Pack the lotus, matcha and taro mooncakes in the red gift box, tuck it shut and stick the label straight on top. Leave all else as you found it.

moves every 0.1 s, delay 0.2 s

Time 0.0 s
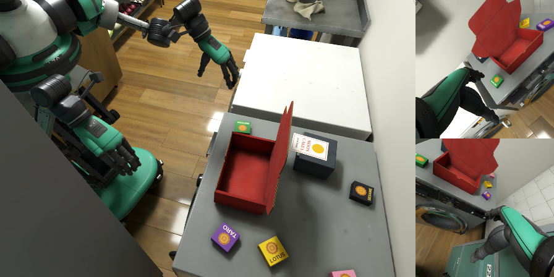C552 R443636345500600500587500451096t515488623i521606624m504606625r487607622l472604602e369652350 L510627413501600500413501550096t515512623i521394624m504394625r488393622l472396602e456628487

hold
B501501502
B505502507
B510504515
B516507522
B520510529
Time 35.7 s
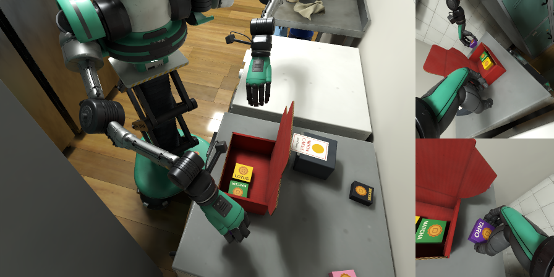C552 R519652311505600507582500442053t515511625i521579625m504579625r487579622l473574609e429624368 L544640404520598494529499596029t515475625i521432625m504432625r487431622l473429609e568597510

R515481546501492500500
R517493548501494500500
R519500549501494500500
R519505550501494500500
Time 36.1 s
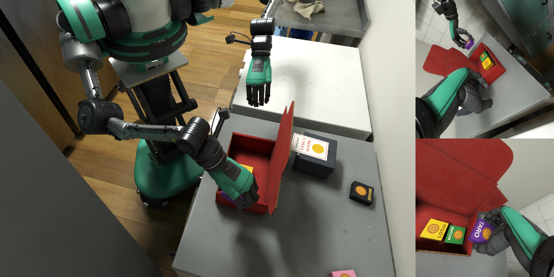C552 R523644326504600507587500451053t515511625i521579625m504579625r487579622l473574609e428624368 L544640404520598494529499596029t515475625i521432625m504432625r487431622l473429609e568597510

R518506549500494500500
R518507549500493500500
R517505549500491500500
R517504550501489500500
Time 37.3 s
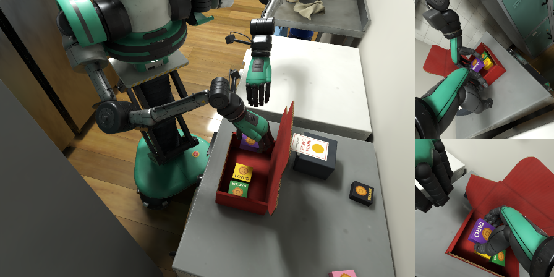C552 R538650367502600509596500473053t515511625i521579625m504579625r487579622l473574609e435634377 L544640404520598494529499596029t515475625i521432625m504432625r487431622l473429609e568597510

R499535500500499500500
R499531500
R499527500
R499524500
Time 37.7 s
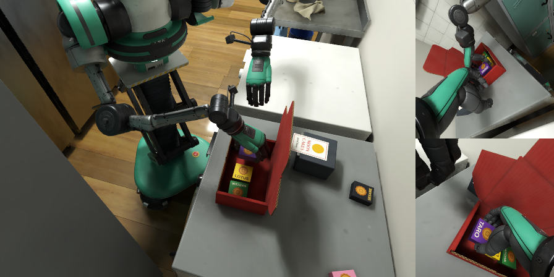C552 R538665367502600509597501475053t515511625i521579625m504579625r487579622l473574609e433639379 L544640404520598494529499596029t515475625i521432625m504432625r487431622l473429609e568597510

R500522500t500512499i500494500m500496500
R500514500t500504500i500498500m500499500r500499500
Rt500499500i500501500m500501500r500501500l500501500
Rt500499500i500501500r500502500l500501500
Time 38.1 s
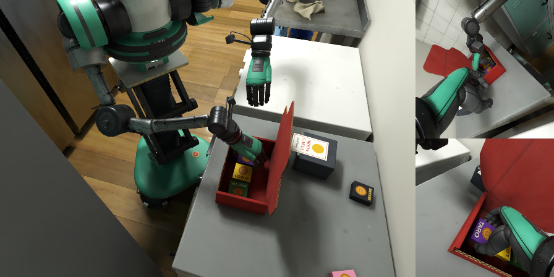C552 R538673367502600509597500475054t515510625i521579625m504579626r487579622l473575609e431642381 L544640404520598494529499596029t515475625i521432625m504432625r487431622l473429609e568597510

Rt500499500i500502500m500502500r500502500l500502500
Rt500498500i500502500m500502500r500503500l500503500
Rt500495500i500506500m500507500r500507500l500508500
Rt500496500i500506500l500510500
Rt500499500
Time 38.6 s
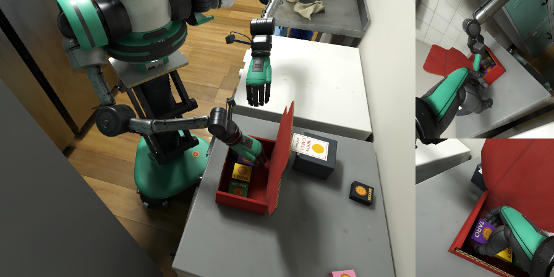C552 R538673367502600509597501474061t515507625i521583625m504583626r487584622l473579610e431642381 L544640404520598494529499596029t515475625i521432625m504432625r487431622l473429609e568597510

hold
Rl500501500
R500498500l500502500
R500497500
R500497500l500502500
hold
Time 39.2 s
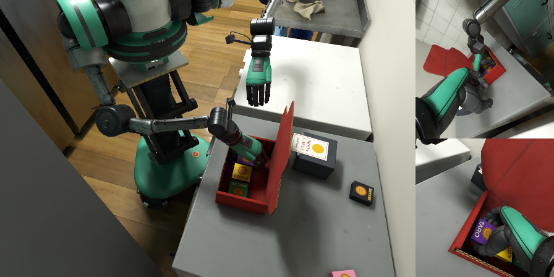C552 R538673367502600509597501474067t515506625i521587625m504587626r487587622l473589609e431642381 L544640404520598494529499596029t515475625i521432625m504432625r487431622l473429609e568597510

hold
hold
R500478500e501492493
R500456500t500502500i500497500m500497500r500497500l499500500 L499501500
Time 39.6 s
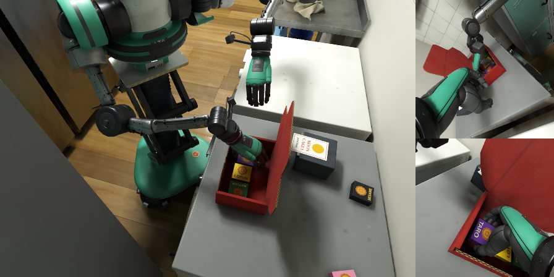C552 R538673367502600509597501474067t515506625i521587625m504587626r487587622l473588609e431641381 L544640404520598494529499596029t515475625i521432625m504432625r487431622l473429609e568597510

R498444496499500500500t500508500i500491500m500492500r500492500l499494500
R495447492499500500500t500511500i500488500m500488500r500488500l499491500 L499502498
R490449486499500500500t500511500i500488500m500488500r500488500l500492499 L495506483e505501482
R488450482498500500500t500510500i500489500m500488500r500488500l500492499e496472479 L491512467500499500500
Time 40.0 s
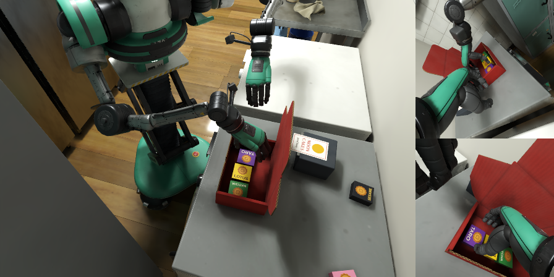C552 R537653366502600508597500474052t515513625i521579625m504580626r487579622l473581610e433635376 L543641404520598494529500596029t515475625i521432625m504432625r487431622l473429609e568597510

R490450482498500500500t500510500i500495500m500494500r500494500l500491500e497467479 L488516457
R494448484498500499500t500499500i500499500m500499500r500496500l500495500 L488517455500499500500
R499447490498500499500t500504499i500496499m500497499l500497500 L488516456
R503446494498500500500t500502500i500498500m500498500 L489515461499499500500
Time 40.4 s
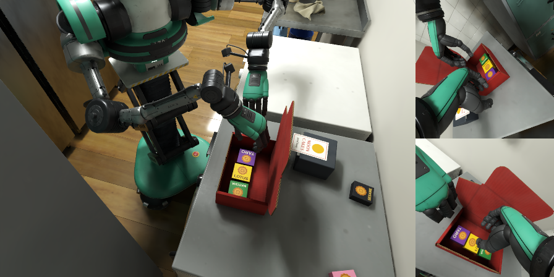C552 R533633358503600505597499474032t515523625i521570625m504570626r487569622l473571609e433623369 L539647388520598495529499596029t515475625i521432625m504432625r487431622l473429609e570600492

R507446496498500500500t500503500m500499500 L492509475
R511448495498501500500t500508498i500497499m500498499
R519454492498501500500t500502500i500499500m500499500 L500500499
R529462489498500500500
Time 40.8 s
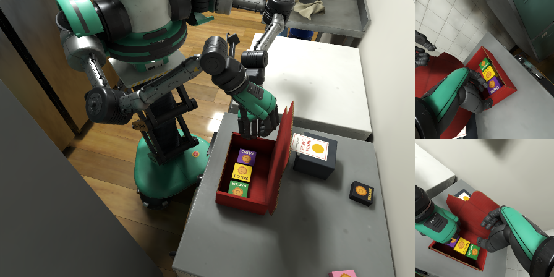C552 R536611355503600502596498474026t515526624i521567625m504567625r487568622l473570609e441609368 L536651377520598495528499596029t515475625i521432625m504431625r487431622l473429609e569603480

R538477486i500502501e529458518
R542490483498500499500i500501500e529456522
R531498486e519466518
hold
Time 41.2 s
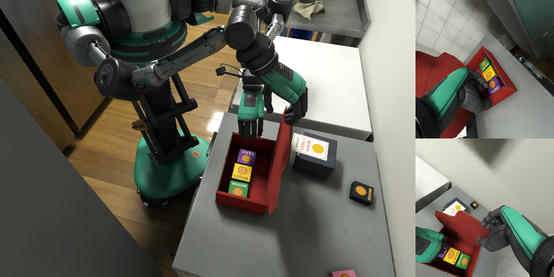C552 R547600351502600501597498474026t515527624i521567625m504567625r487568622l473570609e450596372 L536651378520598494528500596029t515475625i521432625m504431625r487431622l473429609e569603481

R502500498
hold
hold
hold
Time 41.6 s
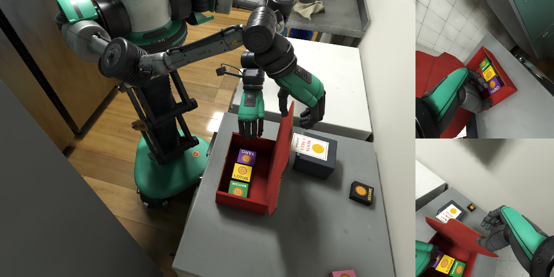C552 R553600348503600500596497474026t515527624i521567625m504567625r487568622l473570609e455587377 L536651378520598494528500596029t515475625i521432625m504431625r487431622l473429609e569602481

hold
hold
L501499501
hold
hold
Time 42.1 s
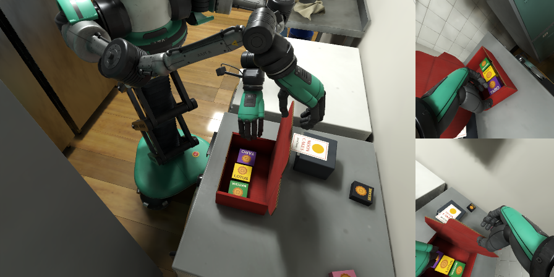C552 R553600348503600499596497474026t515527624i521567625m504567625r487568622l473570609e455587377 L536651378520598494528500596029t515475625i521432625m504431625r487431622l473429609e569602481

R500510501 L500509500
R500520501e493511492 L499519500
R500526500e491514491 L499525501
R500524499 L499523501
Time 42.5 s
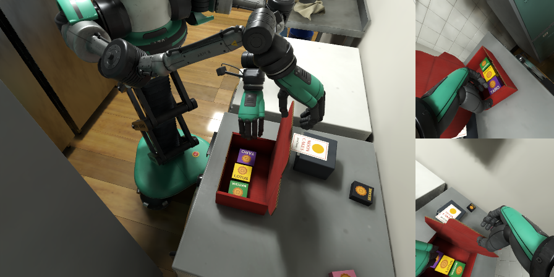C552 R553601348503600499596497474026t515527624i521567625m504567625r487568622l473570609e455588377 L536652378520598494528500596029t515475625i521432625m504431625r487431622l473429609e569603481

R500516500 L499515500
hold
L500500500500500499500
Rt500503500i500498500m500497500r500497500l500497500 L500499501t500496500i500503500m500502501r500503500l500503500
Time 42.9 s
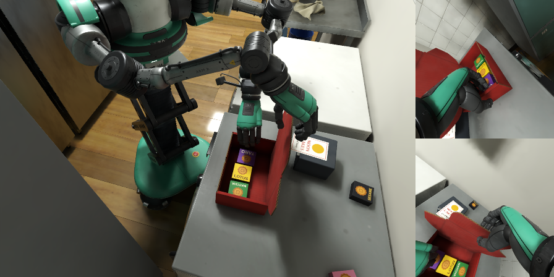C552 R553611348503600499596497474026t515527624i521567625m504567625r487568622l473570609e452594374 L536661378520598494528500596029t515475625i521432625m504431625r487431622l473429609e568607481

Rt500505500i500496500m500495500r500494500l500495500 Lt500491500i500508500m500507501r500509500l500508500
Rt500505500i500496500m500495500l500495500 Lt500491500i500509500m500509500l500509500
Rt500505500i500496500m500494500r500494500l500495500 Lt500490498i500505499m500503499
Rt500504500i500496500m500494500r500494500l500495500 Lt500499500i500502500m500502500r500502500l500501500
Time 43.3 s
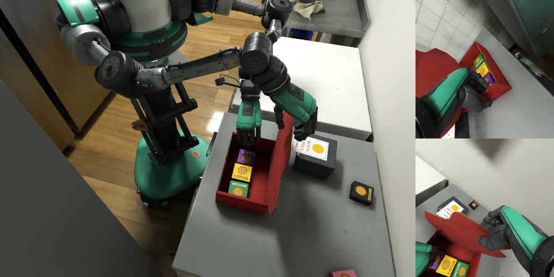C552 R553611348503600499596497474019t515530624i521565625m504563626r487563622l473567609e452593374 L536661378521598495528500596018t515469625i521437626m504436626r487437622l473434609e568607481

Rt499504500i500496500m500494500r500494500l500495500 Lt500496499i500503500m500502500r500505500l500505500
Rt499504500i500496500m500494500r500494500l500495500 Lt501484494i500509497m501506498r500505500l500505500
Rt500505500i500496500m500494500r500494500l500495500 Lt503471487i499516494m501509496r500504500l500505500
Rt500505500i500495500l500495500 Lt502477490i499512495m500506497r501505498
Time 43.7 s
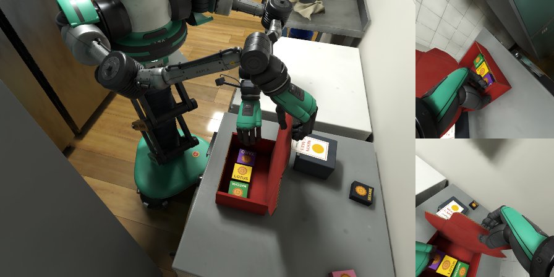C552 R553611348503600499596497474008t515535625i521560625m504556626r487556622l473560609e452593374 L536661378521598495528500596008t515464624i521442625m504440625r487442622l472440609e568606481

Rt500501500i500495500m500499499l500495500 Lt502477490i499512495m500505498r501506497
Rt500500499i500495500 Lt502478490
Rt501509497i500498499m501496498r501497499l500496500 Lt502479491
Rt502522492i499492496m501493497r501496498l500496500 Lt502481492i499511496m500504498r501504498
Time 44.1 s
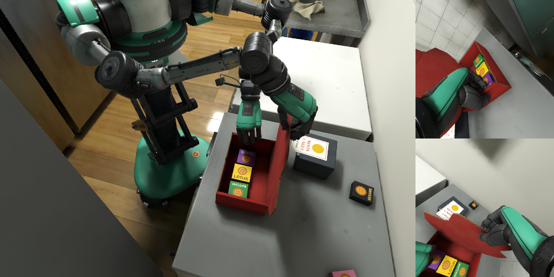C552 R553611348503600499596497474002t515537625i521554625m504553626r487553622l473554610e452593374 L536661378521598495528499596005t516462623i521443625m504442624r487443622l472444609e568607481

Rt504533485i499487493m501490496r501495498 Lt502482493i499510497
Rt505536482i499485493m501489495r501494497l501497499 Li500509497m500503499
Rl501496498 Lt501484494
Lt501485495i500508497r500503499
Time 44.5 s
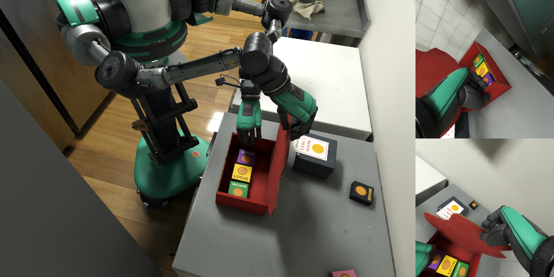C552 R553611348503600499597497474000t515539624i522551624m504552626r487552622l472552610e452593374 L536661378520598495528499596005t516462623i520443625m504442624r488443622l472444609e568606481

Ri492488494m499491495l500498499 Lt501486495
Rl501498499 Lt501487495i499507497m500502499
R500499499500501500500 L501499500t501488496i499506498
R499499497500506500500 L505499500500504500500
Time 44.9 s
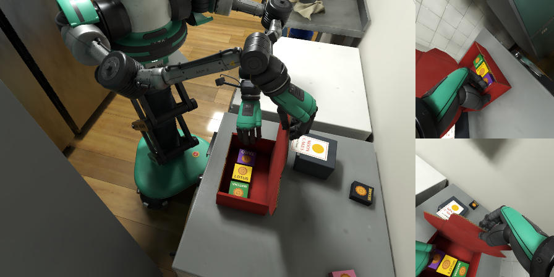C552 R553611348503600500597497474000t516539625i525550624m505551625r487551622l473550609e452593374 L536661378520598495528500596005t515463624i521443625m504442625r488443622l472444609e568606481

R498499494499511500500 L509499499500509500500t502486495i500507498
R498499493499513500500 L512499499499512500500r500504498
R498500493500513500500 L512499499499513500500
R497500493500513500500 L513499499500513500500i500506497
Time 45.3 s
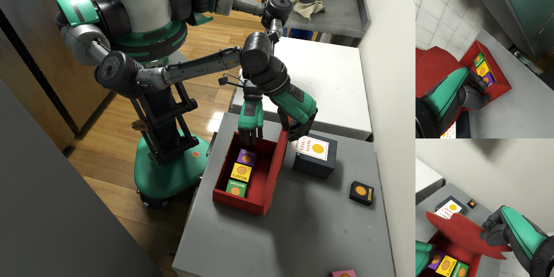C552 R553611346503600499594497465000t514539624i519551624m503551626r487551622l472551609e452593374 L538661378520598493536499593006t515463624i521443625m504442625r487442622l472444609e569606482

R496499494500514500500 L512499498500512500500t501487495r501503499
R496499493500514500500 L511499497500512500500
R496500494500513500500 L511499497500512500500t502485494i499507498
R496500494499513500500 L511499496500513500500t502482493i499508497m500503499r500504498
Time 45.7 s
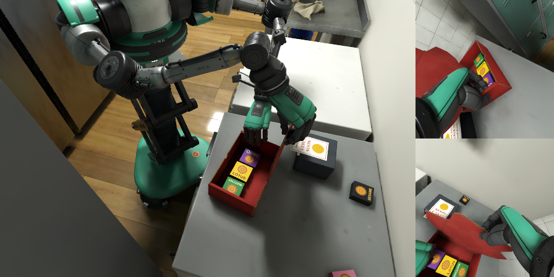C552 R551611344503600499586497449000t514539624i519551624m503551626r487551622l472551609e451593373 L544661377518598490552499585006t515463624i521443625m504442625r487442622l472444609e569606483

R495500495498512499500 L510499496499512500500t502481493i499509497m501504499e499500494
R495500497495509494500 L506499498499507500500i499510496l500501500e500498497
R495501501490504489500
R495502503487501486500 L500499500500500500500t502483493i500509497m500504498
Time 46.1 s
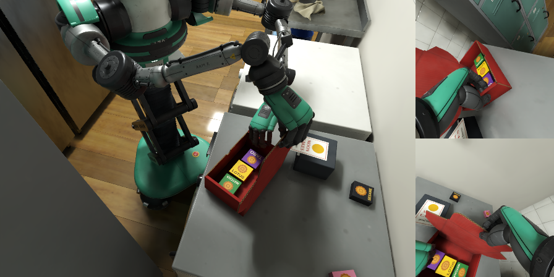C552 R550611341504600497576495436000t514539624i519551624m503551626r487551622l472551609e449594372 L548661375516598486566500575005t515463623i521443625m504442625r487442622l472444609e569606481

R495502504487501485500 L499499500t502484494i500508497
R495503504487501485500e473520488
R494504505487501485500 Lt502485495i499507498m500503499
R493505506487501485500
